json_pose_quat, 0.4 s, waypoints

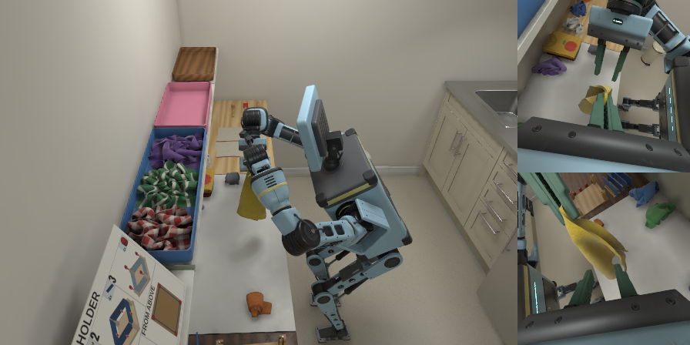R 465 -19 377, -1 63 -77, 96 -20 -17, 38. L 466 68 435, 0 -64 -77, -100 -1 1, 3. Base. Camera 518 1239 1348, -5 -78 -62, -100 5 2
{"right": {"position": [0.465, -0.019, 0.377], "rotation": [0.269, -0.748, -0.572, -0.201], "gripper": 0.038}, "left": {"position": [0.466, 0.068, 0.435], "rotation": [0.244, 0.669, -0.660, 0.239], "gripper": 0.003}, "base": [0.000, 0.000, 0.000]}

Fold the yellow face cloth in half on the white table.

{"right": {"position": [0.463, -0.059, 0.387], "rotation": [0.301, -0.708, -0.588, -0.249], "gripper": 0.043}, "left": {"position": [0.466, 0.067, 0.436], "gripper": 0.004}, "base": [0.000, -0.001, -0.001]}
